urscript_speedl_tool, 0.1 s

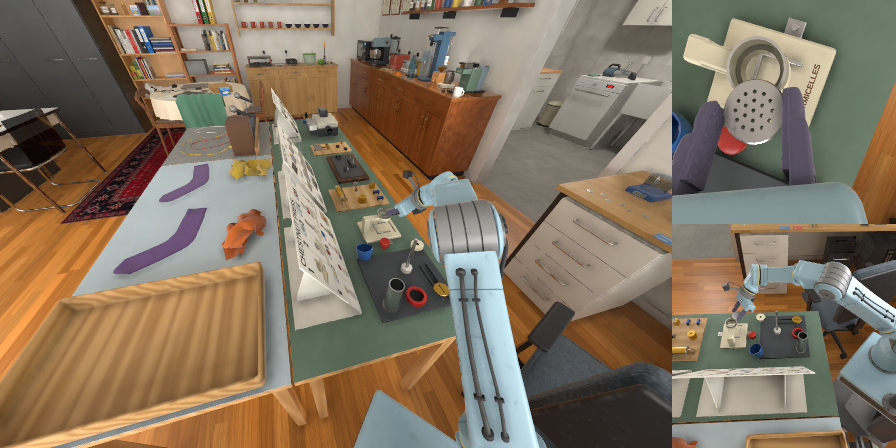R 226 498 648, -48 72 51, 74 1 68, 45. Base. Camera 1425, 0 67 74, 100 0 0

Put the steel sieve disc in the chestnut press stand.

speedl(in_tool([0.049, -0.002, 0.083, 0.01, -0.04, 0.01]), a=5)
rq_move(132)
set_base([0.000, 0.000, 0.00])
